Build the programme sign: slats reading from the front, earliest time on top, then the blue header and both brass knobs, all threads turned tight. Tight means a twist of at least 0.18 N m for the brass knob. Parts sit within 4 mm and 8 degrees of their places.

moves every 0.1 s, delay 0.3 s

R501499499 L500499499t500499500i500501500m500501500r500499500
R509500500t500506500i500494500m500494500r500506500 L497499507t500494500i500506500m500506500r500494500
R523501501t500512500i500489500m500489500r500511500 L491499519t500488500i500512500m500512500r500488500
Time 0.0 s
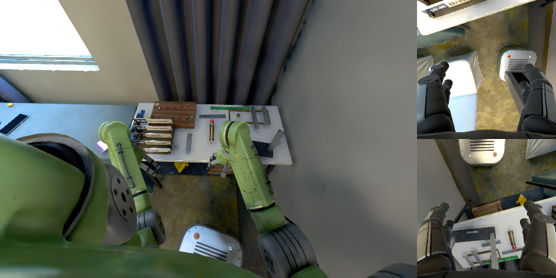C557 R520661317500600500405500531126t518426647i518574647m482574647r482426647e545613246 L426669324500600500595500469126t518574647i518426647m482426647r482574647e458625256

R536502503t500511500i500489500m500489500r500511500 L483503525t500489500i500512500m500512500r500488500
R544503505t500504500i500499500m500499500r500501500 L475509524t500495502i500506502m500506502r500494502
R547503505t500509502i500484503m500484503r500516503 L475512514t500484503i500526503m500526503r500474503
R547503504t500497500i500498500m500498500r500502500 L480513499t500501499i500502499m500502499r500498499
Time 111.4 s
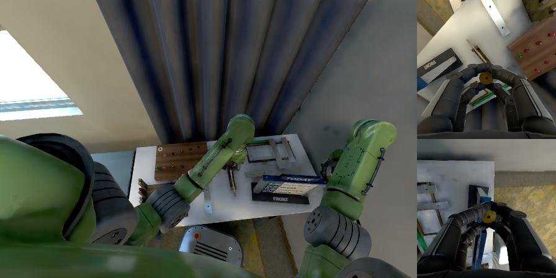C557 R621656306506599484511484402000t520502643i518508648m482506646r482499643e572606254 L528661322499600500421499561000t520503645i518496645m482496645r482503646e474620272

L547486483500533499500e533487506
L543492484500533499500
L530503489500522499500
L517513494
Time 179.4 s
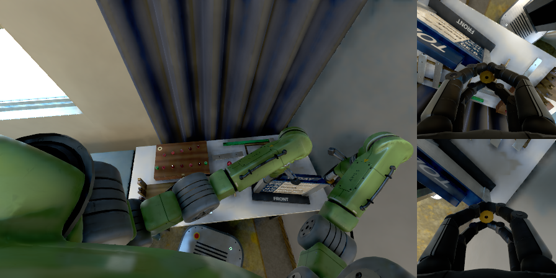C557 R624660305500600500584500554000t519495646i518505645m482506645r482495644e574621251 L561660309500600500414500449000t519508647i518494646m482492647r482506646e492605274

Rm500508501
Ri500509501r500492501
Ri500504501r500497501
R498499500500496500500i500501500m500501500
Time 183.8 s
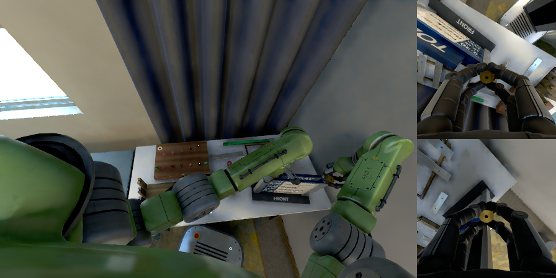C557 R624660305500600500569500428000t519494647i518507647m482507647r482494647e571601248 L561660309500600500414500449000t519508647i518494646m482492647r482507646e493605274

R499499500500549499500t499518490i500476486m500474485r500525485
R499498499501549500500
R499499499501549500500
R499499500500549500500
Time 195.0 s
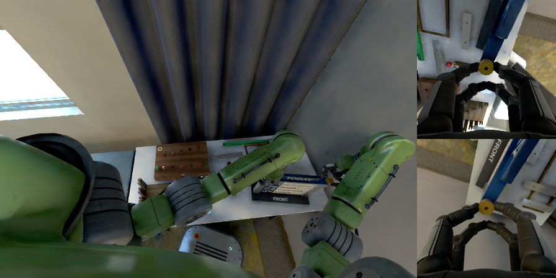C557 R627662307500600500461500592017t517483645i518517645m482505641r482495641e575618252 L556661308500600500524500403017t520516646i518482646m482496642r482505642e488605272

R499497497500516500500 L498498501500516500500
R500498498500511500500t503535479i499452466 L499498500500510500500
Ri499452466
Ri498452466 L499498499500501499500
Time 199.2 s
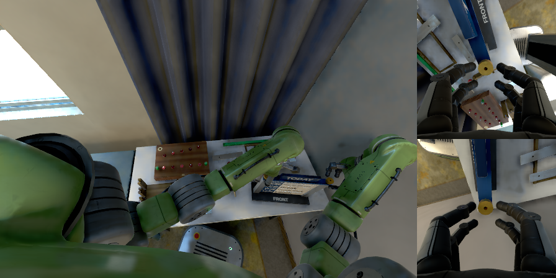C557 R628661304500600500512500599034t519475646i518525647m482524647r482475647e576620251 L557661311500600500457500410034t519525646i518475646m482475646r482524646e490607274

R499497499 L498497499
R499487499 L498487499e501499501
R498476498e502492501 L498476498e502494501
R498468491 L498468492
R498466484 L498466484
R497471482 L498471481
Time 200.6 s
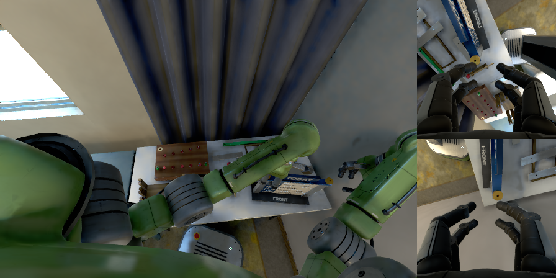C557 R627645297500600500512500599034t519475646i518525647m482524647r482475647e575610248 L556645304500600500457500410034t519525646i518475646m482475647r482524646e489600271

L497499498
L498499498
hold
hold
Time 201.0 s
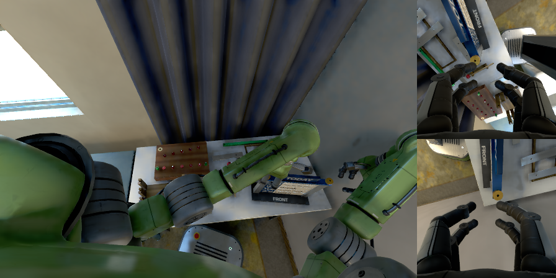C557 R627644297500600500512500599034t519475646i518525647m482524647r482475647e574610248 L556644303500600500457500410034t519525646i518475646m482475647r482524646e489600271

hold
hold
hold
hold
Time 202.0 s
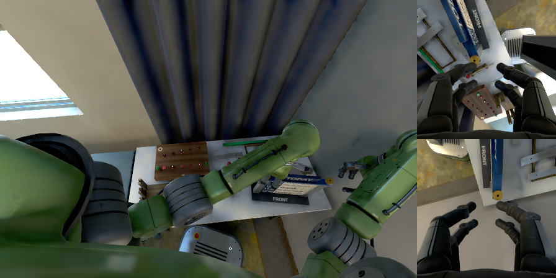C557 R627645297500600500512500599034t519475646i518525647m482524647r482475647e574610248 L556644303500600500457500410034t519525646i518475646m482475647r482524646e488600271

done
